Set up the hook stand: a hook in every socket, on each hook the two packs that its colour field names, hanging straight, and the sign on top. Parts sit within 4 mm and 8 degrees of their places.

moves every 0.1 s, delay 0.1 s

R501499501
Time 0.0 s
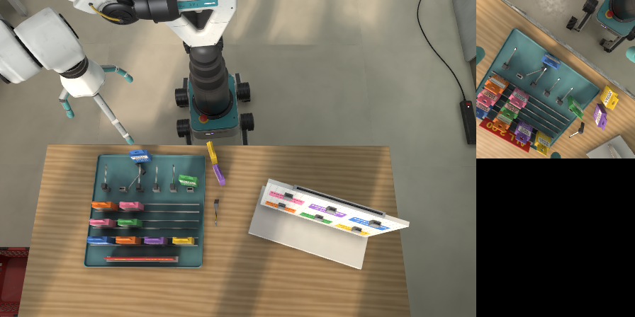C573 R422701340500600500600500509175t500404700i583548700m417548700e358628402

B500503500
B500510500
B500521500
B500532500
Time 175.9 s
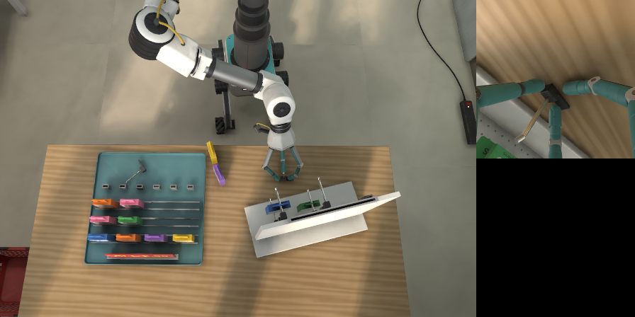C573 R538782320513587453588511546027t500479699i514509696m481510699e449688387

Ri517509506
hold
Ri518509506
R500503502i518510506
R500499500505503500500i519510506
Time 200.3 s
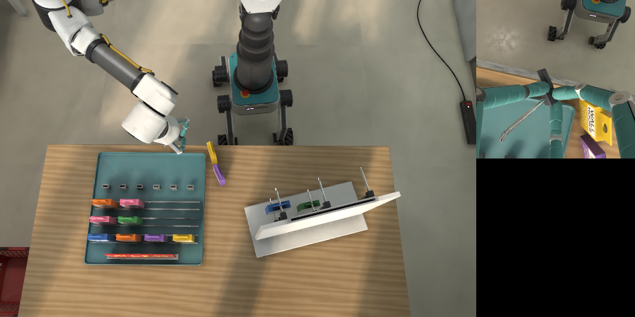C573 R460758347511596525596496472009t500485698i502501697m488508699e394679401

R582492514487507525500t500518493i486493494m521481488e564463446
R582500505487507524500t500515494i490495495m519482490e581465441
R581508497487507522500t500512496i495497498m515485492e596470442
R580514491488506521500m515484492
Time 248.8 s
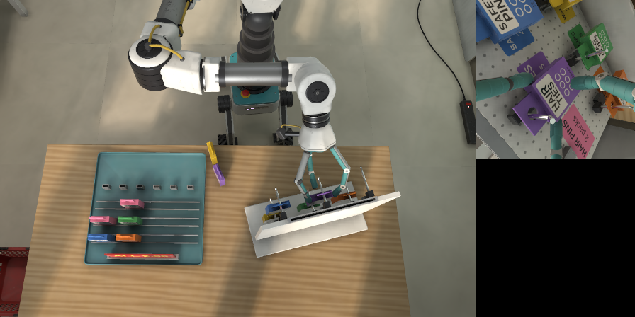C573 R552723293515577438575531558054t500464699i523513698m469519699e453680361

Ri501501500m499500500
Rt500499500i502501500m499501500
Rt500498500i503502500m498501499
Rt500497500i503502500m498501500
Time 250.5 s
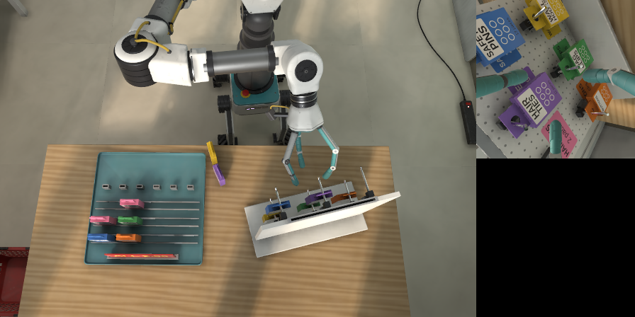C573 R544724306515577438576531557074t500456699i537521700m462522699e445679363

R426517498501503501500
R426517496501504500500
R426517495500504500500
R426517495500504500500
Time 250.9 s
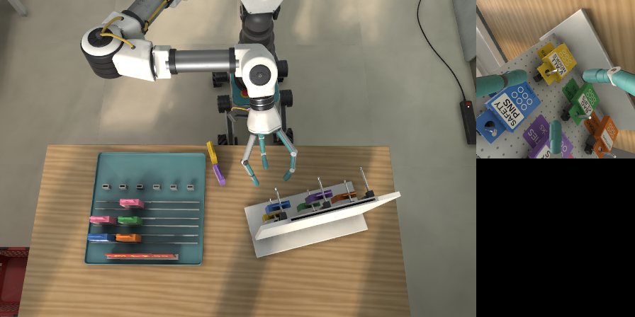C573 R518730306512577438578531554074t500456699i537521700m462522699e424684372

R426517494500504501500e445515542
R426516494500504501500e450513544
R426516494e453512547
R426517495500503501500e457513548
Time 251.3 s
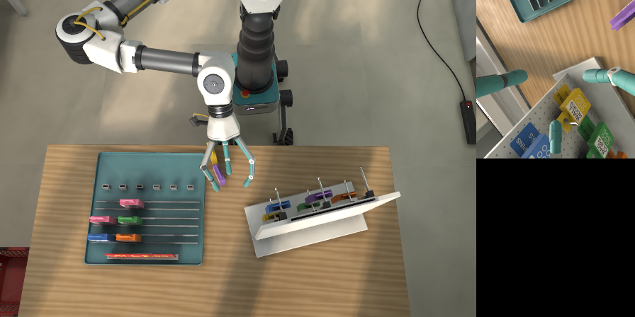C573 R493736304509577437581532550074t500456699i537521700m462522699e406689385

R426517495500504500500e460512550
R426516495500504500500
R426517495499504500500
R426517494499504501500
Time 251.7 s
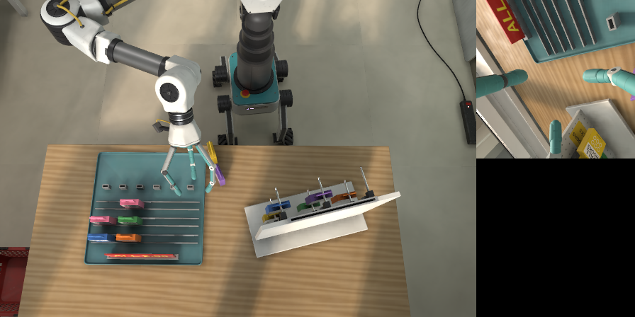C573 R467742302507577437582531547074t500456699i537521700m462522699e392693402

R426517494
R426516494500504501500
R426516495500504500500
R426516495499504500500
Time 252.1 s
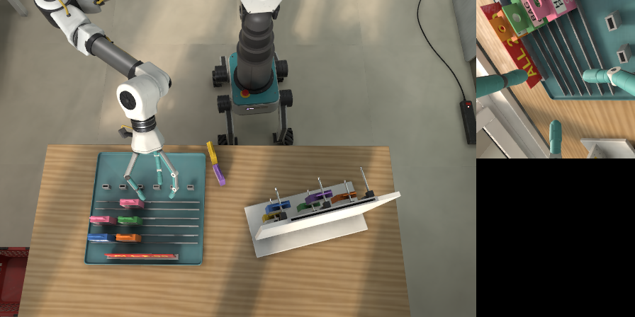C573 R441748300504577436584532544074t500456699i537521700m462522699e384696417

R425516495499504500500
R425516495
R427517494500503501500
R435520492500503501500
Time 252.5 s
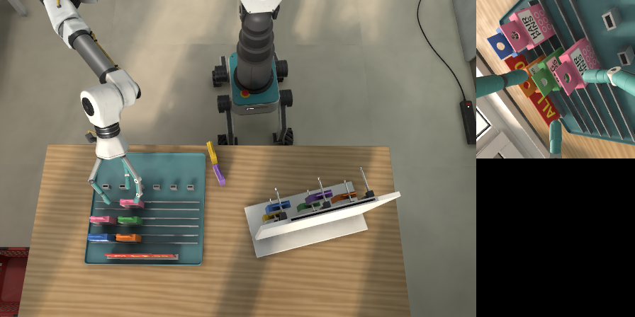C573 R415754298502577436586532540074t500456699i537521700m462522699e380697428

R447524489500503501500
R466526487
R484525487499502500500
R496517490499501500500
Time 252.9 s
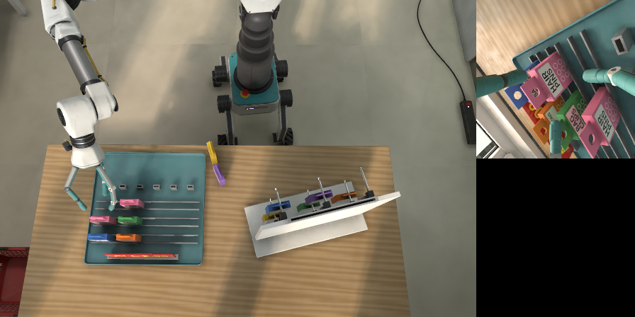C573 R398763294500577436587532538074t500456699i537521700m462522699e379698431

hold
hold
hold
hold
hold
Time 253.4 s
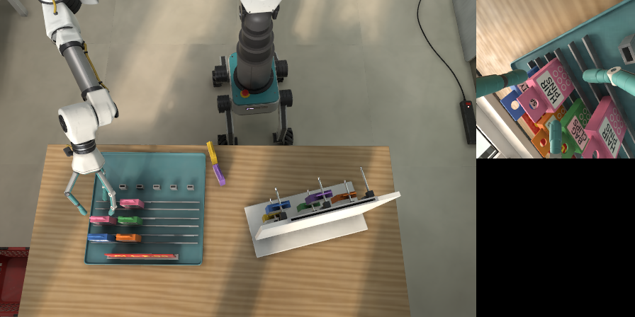C573 R397766292499576435587532537074t500456699i537521700m462522699e380699428

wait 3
R502503496
R503508491e504501486
R503512488e505501483
R502511488
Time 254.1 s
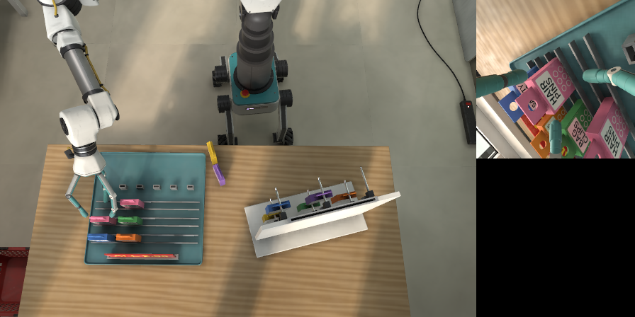C573 R398769289499576436587532537074t500456699i537521700m462522699e381699426

R501507493
hold
hold
hold
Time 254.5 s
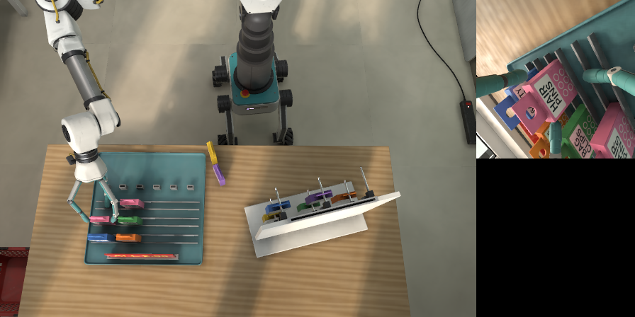C573 R398771287499576435587532537074t500456699i537521700m462522699e381699423

Rt500503500i497499500m502499500
Rt500508500i492496500m507496500
Rt500501500i498499500m502499500
Rt500505499i493496498m508495499
R501497501t500506499i492495498m508495498
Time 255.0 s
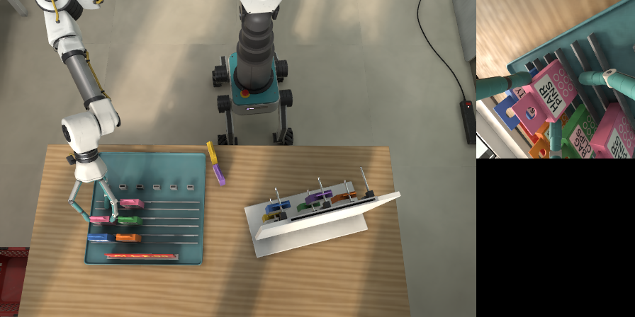C573 R398771287499576435587532537064t500461699i532519700m466520699e381699423

R501488501t500507500m508495499
R502476502t500507500i495497500m507494499
R506458506t500507499m506492499
R512443511501499501500
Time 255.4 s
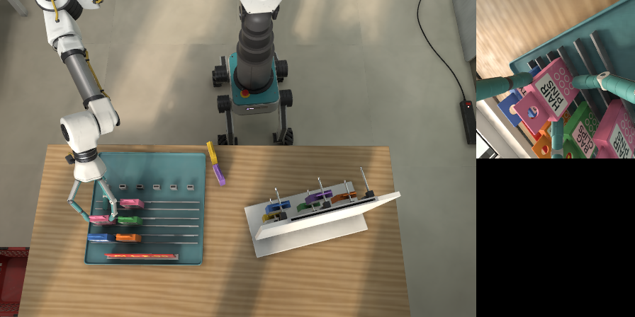C573 R398768287499576435587532537055t500463699i524514698m470520699e381699424

R518432518502498500500
R524428523502497500500
R530429526502496500500
R535432528502496500500
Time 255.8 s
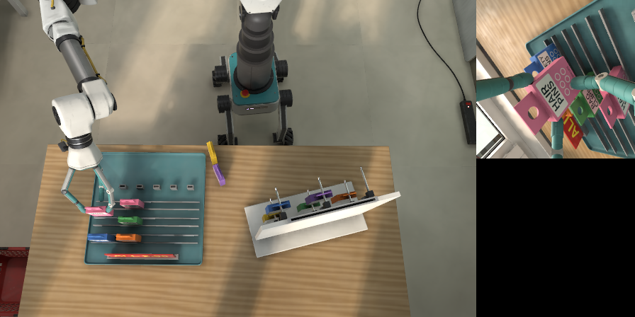C573 R403748291500577436586532539053t500464699i523513698m470520699e380696427

R544437528502496500500
R551444527502497500500
R559452527502497500500e504488488
R564459526e505487483
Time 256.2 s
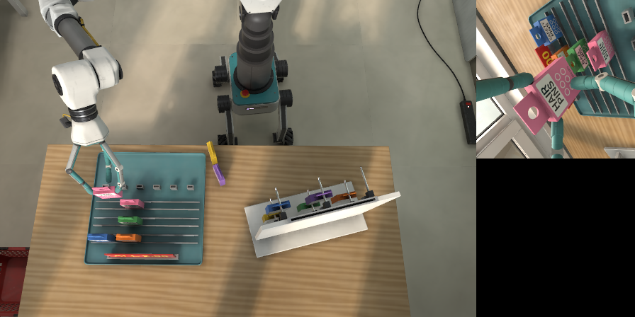C573 R416727301503578438585531543053t500464699i523513698m470520699e380693428

R569465526501497500500e507487480
R572472525e509487475
R574477523501498500500e512486470
R576480523501498500500m505491499e517484466
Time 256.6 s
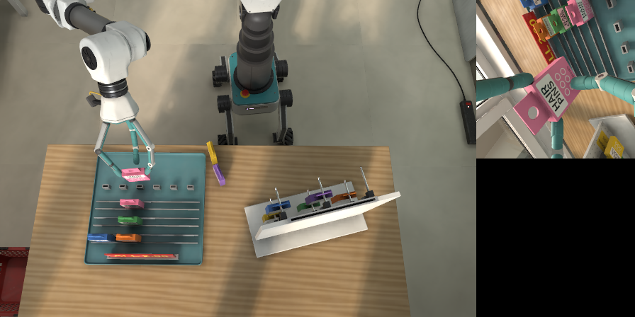C573 R439715309504579439583531546053t500464699i523513698m470520699e382689421

R577483522501498500500e520482463
R578485520501497500500e526480459
R578488518e530479457
R579491516500498500500e535480455
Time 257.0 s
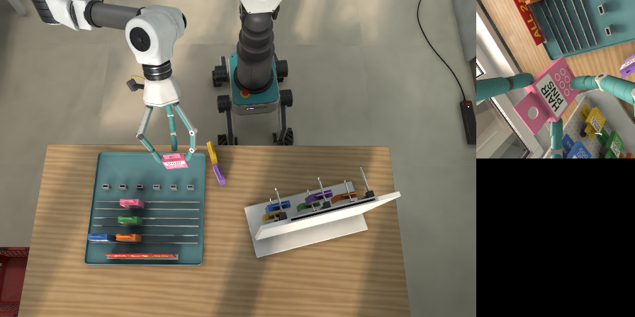C573 R464709316505580440582531548054t500464699i523513698m469520700e389682407

R580495514500498500500e540478455
R580498512500498500500
R580499510500497499500
R581502510499497499500
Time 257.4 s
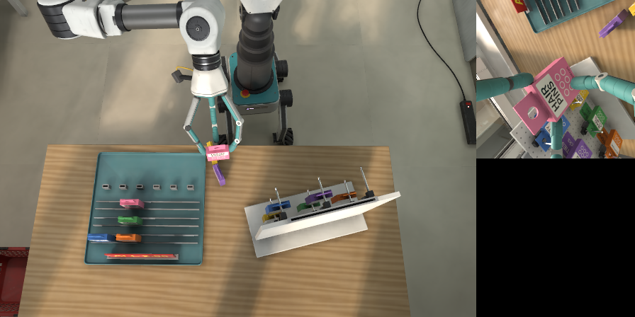C573 R491707320506580440581531550054t500464699i523513698m469520700e403674391

R580505508e557488460
R581507507499497499500e561487464
R580508505499497500500
R580510505499497499500
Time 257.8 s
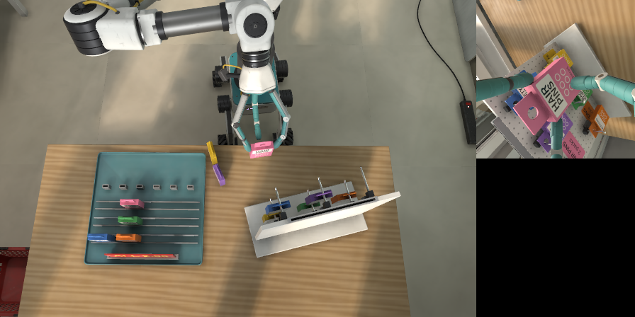C573 R518709322508579440580531552054t500464699i523513698m469520700e424668376

R579513503498497499500
R579515500498496499500
R578517498498496499500
R576518497498495499500e563507486
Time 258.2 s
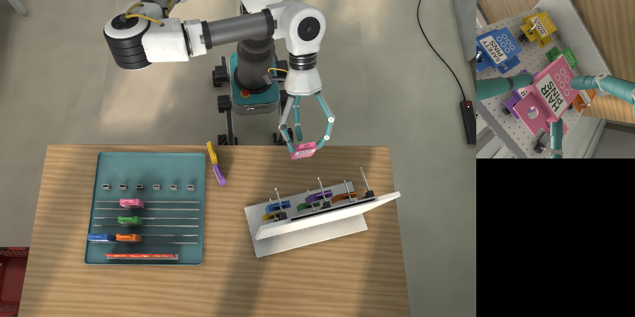C573 R545713322511578439578531554054t500464699i523513698m469520700e447667366

R569518494498496499500
R559515489498496499500
R541510483
R524504479
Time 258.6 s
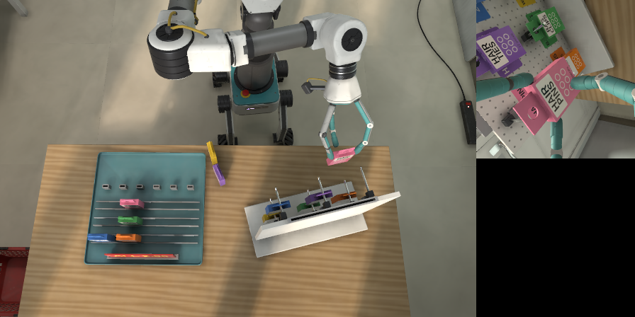C573 R570719320514577438576532557054t500464699i523513698m469520700e468669362

R511500483
hold
hold
hold
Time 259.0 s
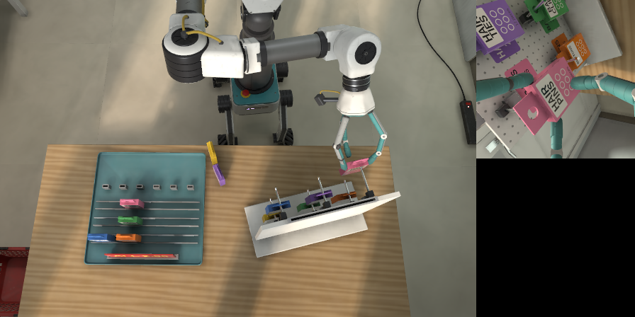C573 R576720314515577438575532558054t500464699i523513698m469520700e474671361

hold
hold
hold
R500500502
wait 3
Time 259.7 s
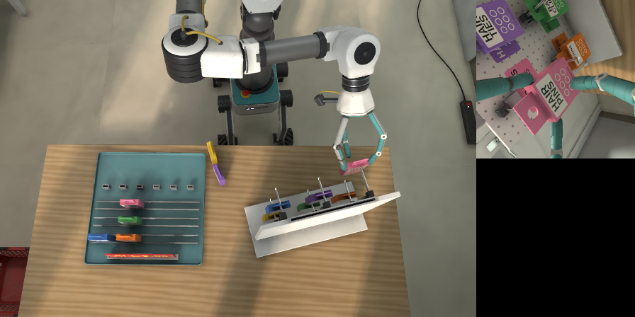C573 R576721314515577438575532558054t500464699i523513698m469520700e473671361

R501499501
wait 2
R502498495500500501500
R503498489
R504499483
R505502481
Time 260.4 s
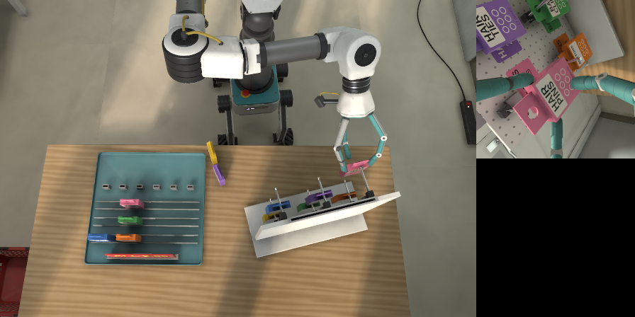C573 R576720312515577438575532558054t500464699i523513698m469520700e474671361

R506502480
R507502479
R507502480
R506503482499501500500
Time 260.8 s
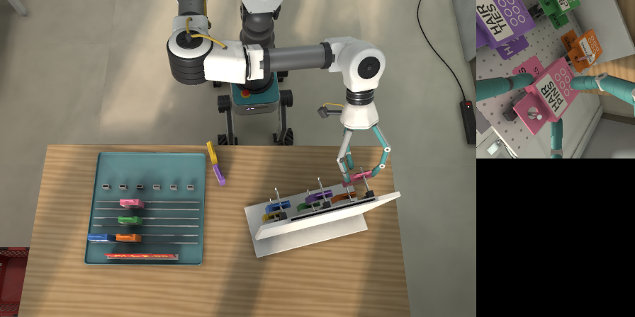C573 R577721305514577438575532558054t500464699i523513698m469520700e476673361

R504502489
hold
hold
hold
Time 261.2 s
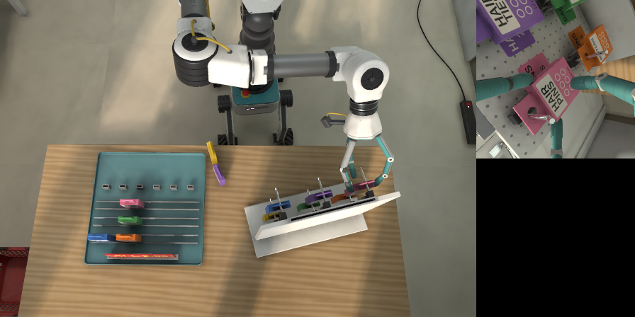C573 R579722300514577438576533557054t500464699i523513698m469520700e478674361

R501499501
hold
Rt500503500m503496499
Rt500499500m500500501
Ri501501500m499500500
Rt500499500i502501500m499500500
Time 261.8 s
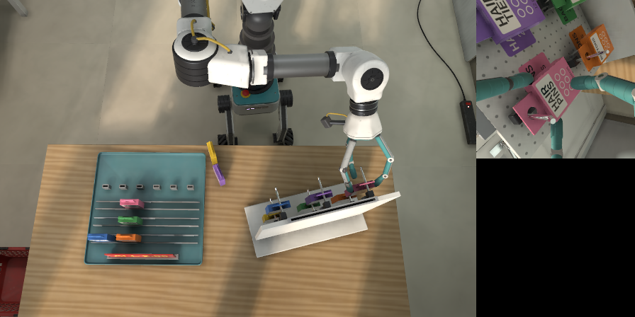C573 R579722300514577438576533557056t500463699i523513698m468521700e478674361

Rt500498500i503502500m498501499
Rt500497500i503502500m498501500
Rt500493500i510506501m494502500
Rt500496500i511506501m496501500
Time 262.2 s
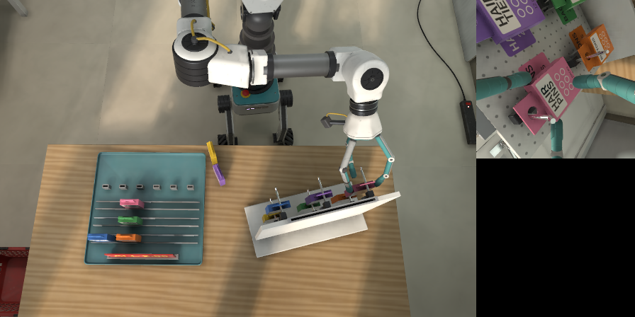C573 R579722300514577438576533557061t500461699i526515698m466522700e478674361

Rm498500500
hold
hold
Ri501501500
hold
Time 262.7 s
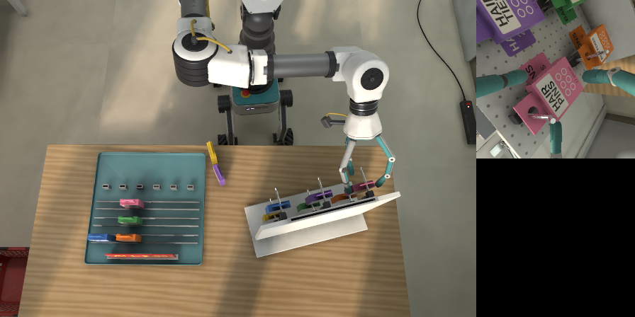C573 R579722300514577438576533557074t500456699i537522699m462522700e478674361

hold
R499499510e496495501
R495499520e491494501
R488499536501500500500
R479499546502500501500
R460498541505501501500
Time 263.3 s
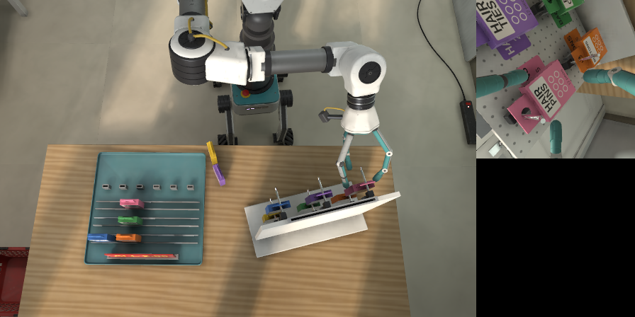C573 R576723307514577438576532557074t500456699i537522699m462522700e473672361

R441497528508502502500
R426496515510503502500
R420497508511504502500e432500511
R420498505510504502500e431500516
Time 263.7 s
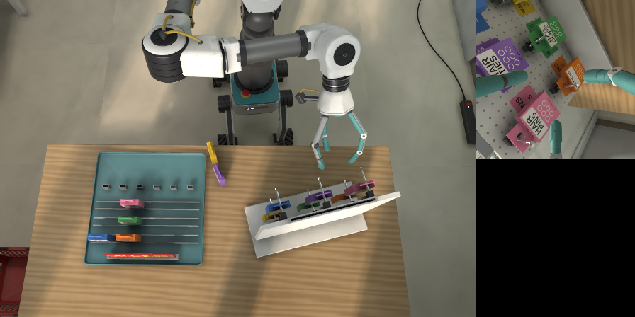C573 R560722316512581443576529558074t500456699i537522699m462522700e460671362

R420499503509504502500
R421501501508504502500
R421503499507504502500
R421504496506504502500
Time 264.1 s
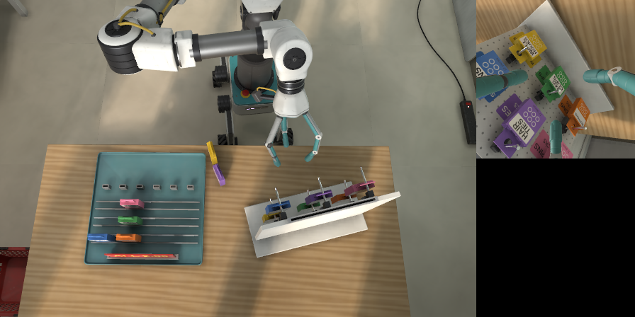C573 R532722318509587451578524557074t500456699i537522699m462522700e436672368

R421505495505504502500e440512533
R421506494504504501500e444511536
R421507492504504501500
R421508491503504501500
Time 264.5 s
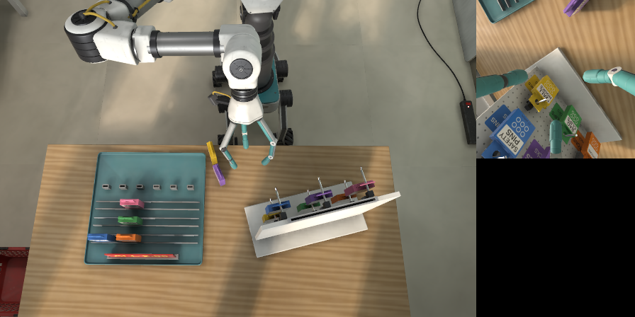C573 R504725317506590456580522555074t500456699i537522699m462522700e416676379

R421510490502504501500
R422513489501504501500
R423514487500504501500e463517541
R424516486499504501500e467515541
